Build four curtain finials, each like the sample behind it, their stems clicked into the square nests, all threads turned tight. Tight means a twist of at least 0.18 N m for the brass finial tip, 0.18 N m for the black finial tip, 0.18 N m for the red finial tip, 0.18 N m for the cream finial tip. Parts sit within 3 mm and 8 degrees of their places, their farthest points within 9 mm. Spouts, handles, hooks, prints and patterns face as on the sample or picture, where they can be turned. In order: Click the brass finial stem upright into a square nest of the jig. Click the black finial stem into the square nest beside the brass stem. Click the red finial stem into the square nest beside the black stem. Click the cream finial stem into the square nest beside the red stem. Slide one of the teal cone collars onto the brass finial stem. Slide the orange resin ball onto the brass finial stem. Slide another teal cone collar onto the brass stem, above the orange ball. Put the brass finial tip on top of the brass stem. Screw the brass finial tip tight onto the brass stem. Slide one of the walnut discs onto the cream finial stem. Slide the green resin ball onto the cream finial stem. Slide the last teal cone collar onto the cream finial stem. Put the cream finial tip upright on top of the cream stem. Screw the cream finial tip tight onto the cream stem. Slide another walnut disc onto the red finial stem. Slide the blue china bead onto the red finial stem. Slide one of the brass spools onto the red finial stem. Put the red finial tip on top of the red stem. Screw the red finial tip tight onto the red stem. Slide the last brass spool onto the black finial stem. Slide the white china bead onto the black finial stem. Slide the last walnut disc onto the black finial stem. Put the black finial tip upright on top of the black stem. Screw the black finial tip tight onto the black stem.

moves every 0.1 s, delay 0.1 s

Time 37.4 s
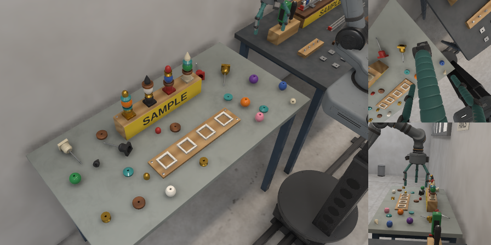C549 R587722582500600500574500567128e632630549

hold
B500503501
B500509503
B500518505
B500528508
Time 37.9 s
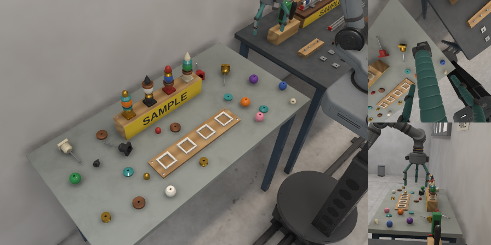C549 R584722580500600500573500568128e628630546

B500537511
B501545513
B501552515
B502557517
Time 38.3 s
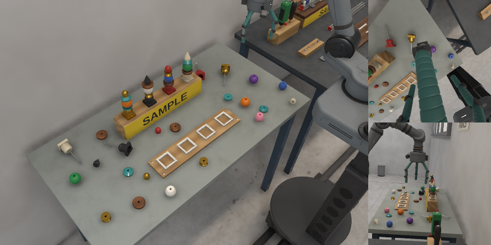C549 R566722563500600500571500571128e612630531

B503562519
B503566520
B505567520
B507568520
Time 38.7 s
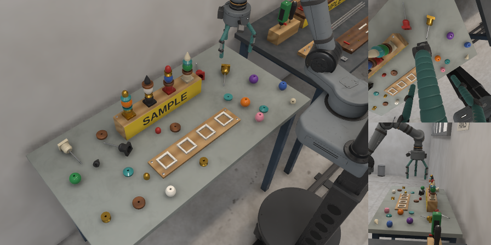C549 R539722537500600500566500575128e587630508

B507568520
B508566519
B509562518
B508558518
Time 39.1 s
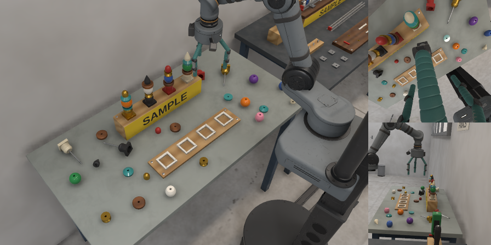C549 R512722510500600501562499579128e562630485

B508552516
B509546514
B508538512
B506530509
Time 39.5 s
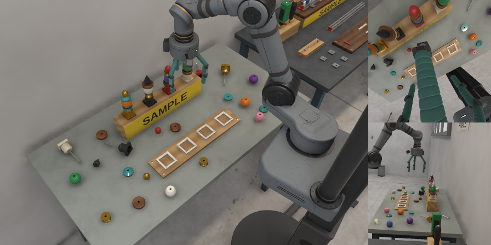C549 R493722491500600501558499581128e544630468

B504521506
B503513504
hold
hold
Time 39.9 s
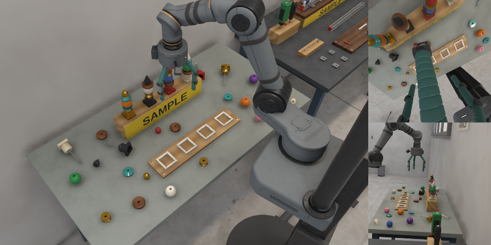C549 R487722485500600501557499582128e538630462

hold
hold
hold
hold
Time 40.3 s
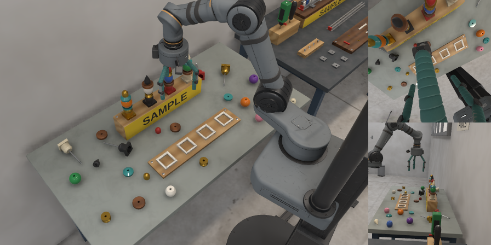C549 R488722486500600500557500582128e539630463

hold
hold
R500501500
R500506500e500505500
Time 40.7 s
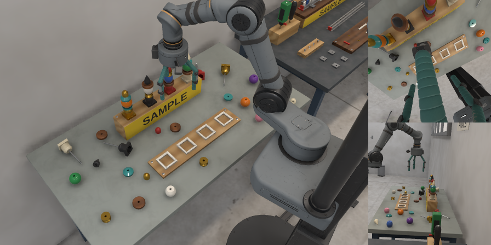C549 R488722486500600500557500582128e539630463

R500513500e500513500
R500520500e500519500
R500525500e499521501
R500524500e499521501
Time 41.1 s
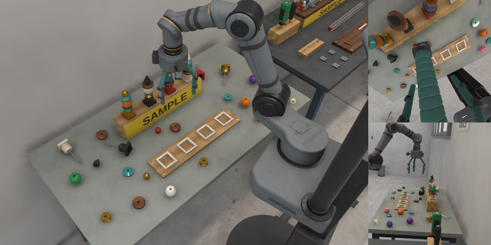C549 R488731485500600500557500582128e538638463

R500521500e500520500
R500518500e501519499
R500518500e500520500
R500519500e500520500
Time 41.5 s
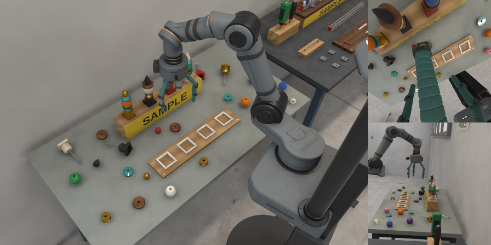C549 R488739485500600500557500582128e538646463

R500520500e500520500
R500517500e501519499
R500511500e502516499
hold
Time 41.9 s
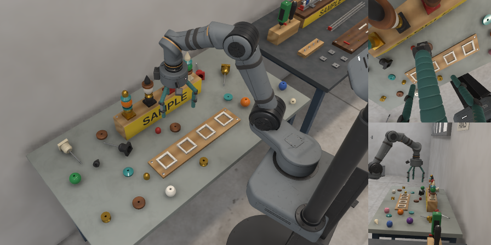C549 R488747485500600500557500582128e539655462

hold
hold
hold
hold
R509504512503494496460
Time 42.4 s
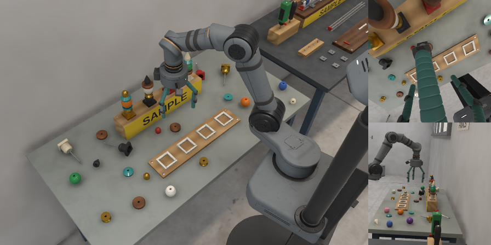C549 R488747486500600500557500582128e539655463

R518508524506488493460
R521510529507486492460
R521510529507486491460
R521510528507487491460
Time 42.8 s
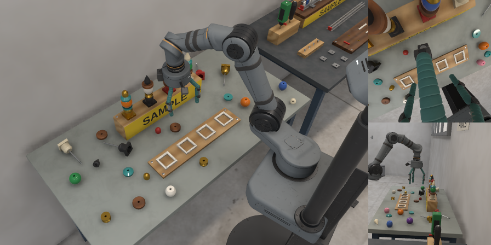C549 R495750495509599509542488590113e538656465

R521509529507487491460
R521509529507486491460
R521509529507486491460
R520509529507486492460
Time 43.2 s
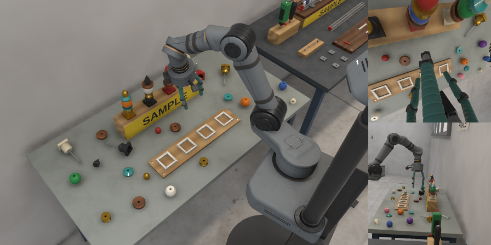C549 R504754508519596522520474595077e537658468

R520509529507486492460
R521509529508486491460
R521509528508486491466
R520509528507486491500
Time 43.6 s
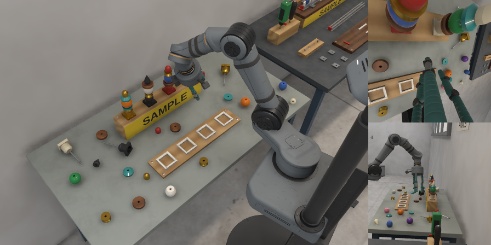C549 R513758521525590537495463593041e537659471

R520509529507486491500
R520509529507487491500
R520508529507487492500
R521508529507486492500
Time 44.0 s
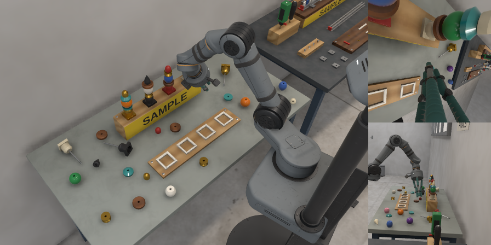C549 R522762534527582551471456585020e538661475

R521508528507486492500
R520508528508486492500
R520509529508486491500
R519509529507486491500
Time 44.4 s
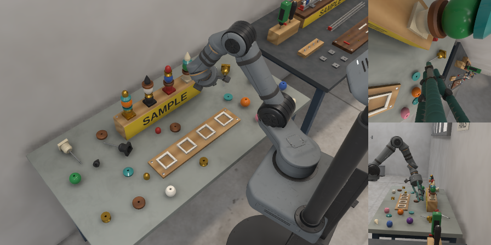C549 R531766546524572565448453571020e540664481

R519508529507486492500
R520508529507486492500
R520508529508486491500
R519508529508486491500
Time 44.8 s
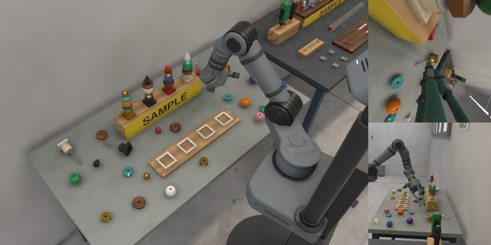C549 R538769557519563575431454556020e543669488

R517507526507487493500
R511504516504492496500
hold
hold
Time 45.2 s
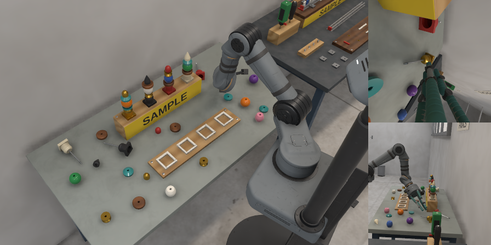C549 R545773568511555583418458539020e548676496

hold
R501500501
hold
hold
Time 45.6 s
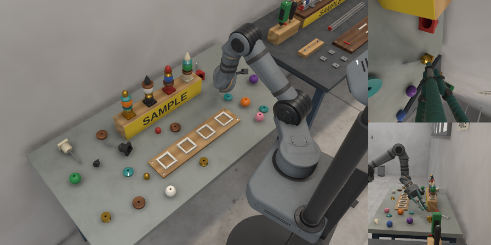C549 R545773568511554583418458538020e548676496

hold
R500509503
R501518506500501500500
R501521508
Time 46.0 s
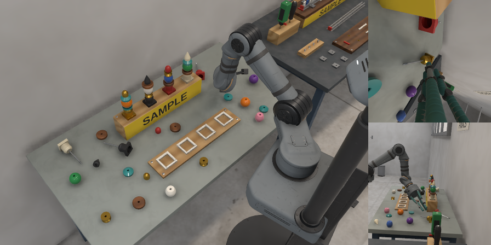C549 R545775569511554583418458539020e547679498

R501521508
R502521507
R501519507500501500500
R500514504
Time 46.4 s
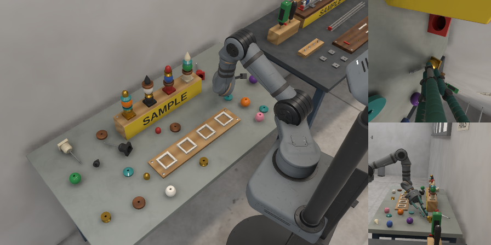C549 R546785572512554583418458539020e545688503

R499508501
R500504499
hold
hold
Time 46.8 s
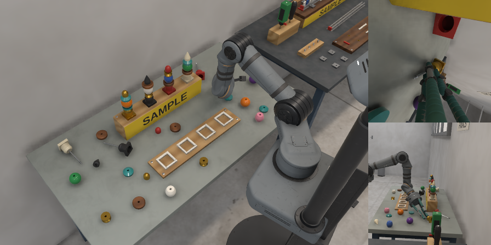C549 R546787573513553584419458540020e544689503

R500504500499499500490
R500504500499499500490
R500505500499500500490
R498503500499500500497
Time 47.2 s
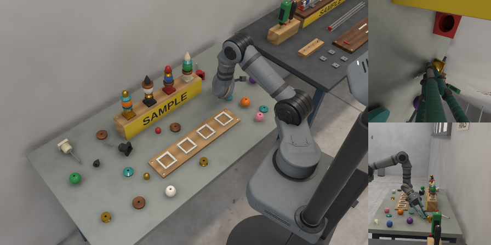C549 R546787573513553584419458540016e544690503

hold
R499502500499499500500
hold
hold
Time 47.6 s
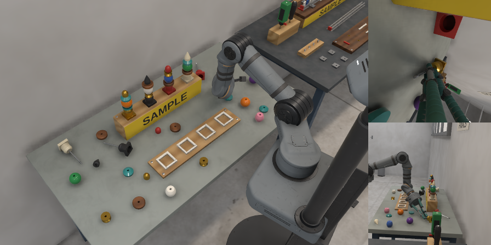C549 R546787573513554583419458540012e544690503

R499503500499499500494
R499503500499499500494
R499503500499500500494
R499503499499500500490
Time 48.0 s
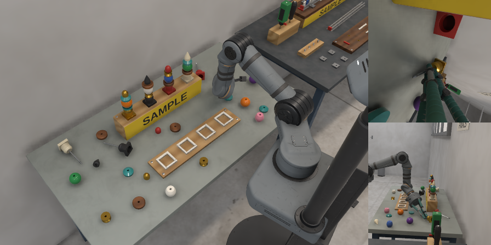C549 R546787573513554583419457540009e544690503

R499503499
hold
hold
hold
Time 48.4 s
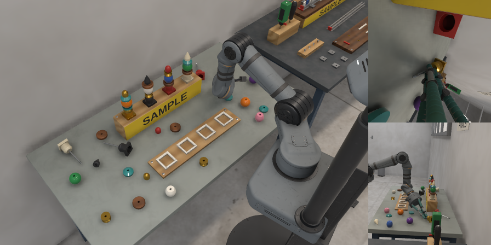C549 R546787573513553584419457539008e544690503

R499499500495499500500
R499493501489500501500
R500485504485500502500
R502479508485500502500
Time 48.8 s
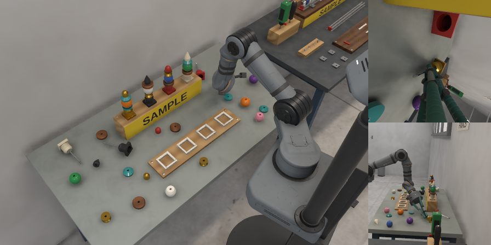C549 R546784574512565575419462545008e550681503

R503477513487500502500
R502478517487500502500
R502481518488500502500
R501486516491499502500
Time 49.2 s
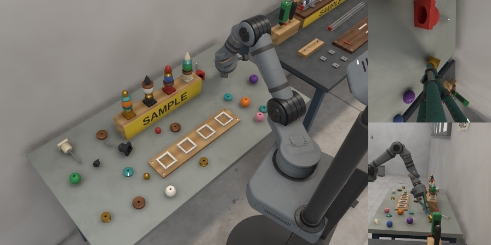C549 R547776579510578562420469552008e556672503

R502490514493500501500
R504490514494500501500
R504492515492500501500
R504494517489500501500
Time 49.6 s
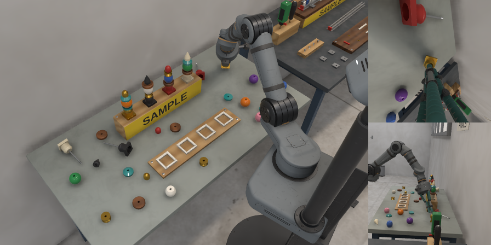C549 R548771587509586551421475556007e559672506

R500497512490499503500
R498499505
R498498501500499501500
hold
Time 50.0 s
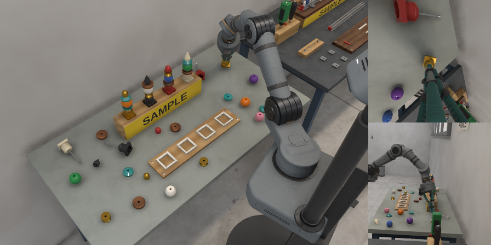C549 R548771590506590542421478557007e562675510

R500499500
hold
hold
R500499500500500500510
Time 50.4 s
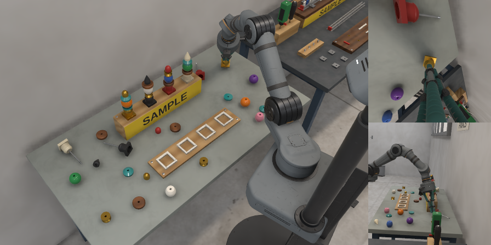C549 R548771590506590542421478557007e562675510

R500500500500500500504
R500502500
R500512501
R501521502
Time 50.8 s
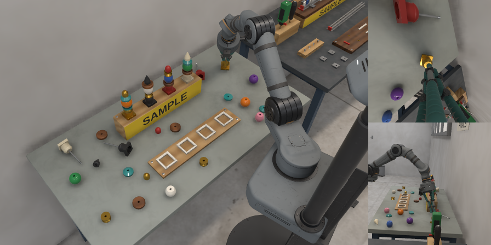C549 R548772590506590542421478557012e561676511

R501516502
R500506501
hold
hold
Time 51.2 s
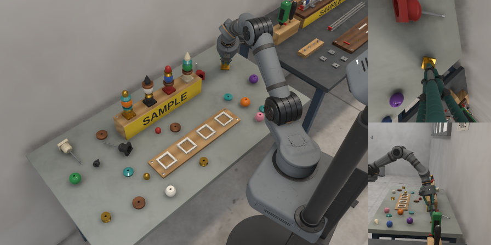C549 R548777591506590542421478558012e561679513

R500500500499500500488
hold
R500499500500500500500
hold
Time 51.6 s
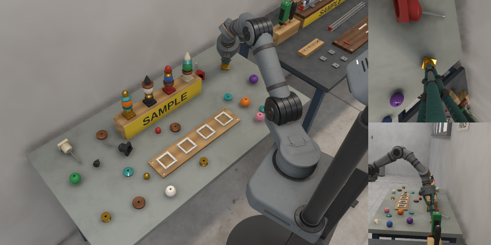C549 R548777591506591541421479558006e561679513

hold
hold
R500497499
R499487496500501500500
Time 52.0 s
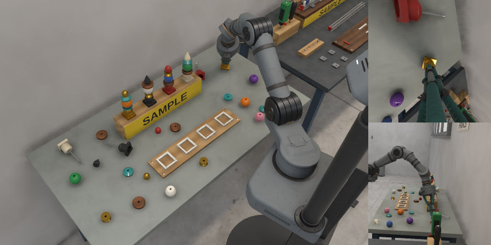C549 R548776591506591542421479558005e561679512

R497477491499502500500
R492479474498504501500
R488488458497506502500
R487493450496506502500
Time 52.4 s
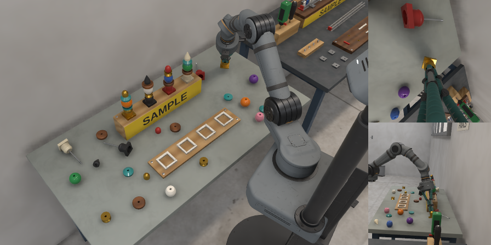C549 R545769580506592539425479563005e560670505

R487493449495506501500
R487494449495507501500
R486494449496507502500
R487494449496506502500
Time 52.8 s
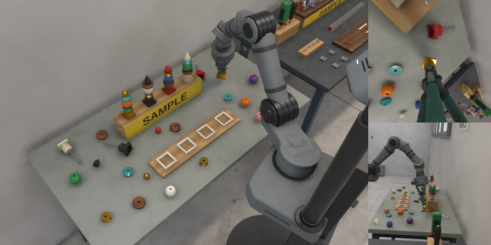C549 R539766558507594533432480570005e557661492

R487494449495506501500
R486494449495507501500
R485495450496507502500
R484496450496506502500
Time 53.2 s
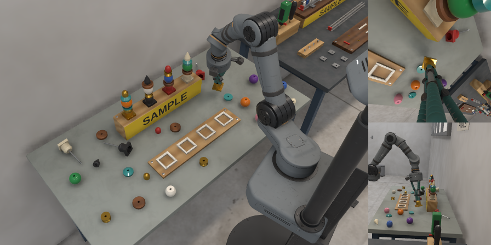C549 R534764539508596528438482577005e555656483

R482496449495506502500
R480497451495506502500
R479499452496507501500
R478500452496507501500
